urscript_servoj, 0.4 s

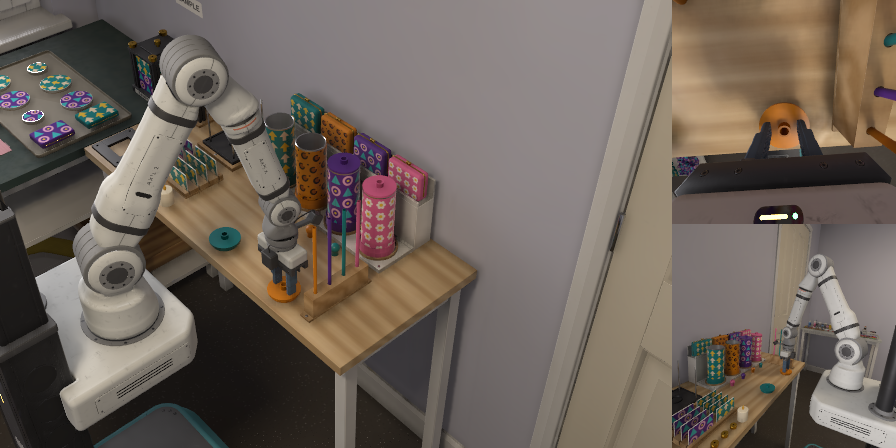R joints 17 25 138 0 16 -17, 392 -100 28, 0 0 -100, 0 -100 0, 36. Torso joints 429. Base. Camera -421 -1155 1359, 51 56 -66, 74 -67 0
servoj([0.2935, 0.4395, 2.4142, 0.0016, 0.2832, -0.2980])
rq_move(171)
set_torso([0.429])
set_base([0.000, 0.000, 0.0000])

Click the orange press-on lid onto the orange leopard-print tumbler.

servoj([0.2934, 0.4400, 2.4142, 0.0014, 0.2821, -0.2978])
rq_move(255)
